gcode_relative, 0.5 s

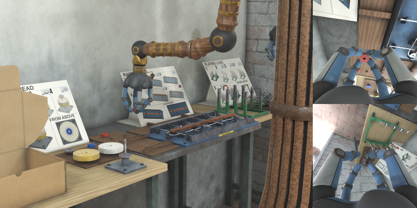R 501 -377 1128, 31 -10 -95, 93 -19 32, 44, tips 0 -32 179, 31 0 178, 0 31 178, -31 0 178. L 581 425 918, 10 3 -99, -33 -94 -6, 24, tips 0 20 178, 22 0 177, 0 -24 178, -22 1 178. Base. Camera -1326 1398 1353, 85 -48 -19, -49 -87 0

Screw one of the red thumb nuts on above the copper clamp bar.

T1 G91 G1 X0.0 Y0.0 Z0.0 A0.0 B0.0 C0.0 S43.5
T2 G91 G1 X-14.0 Y-118.9 Z9.3 A-1.6 B-4.4 C8.5 S9.6
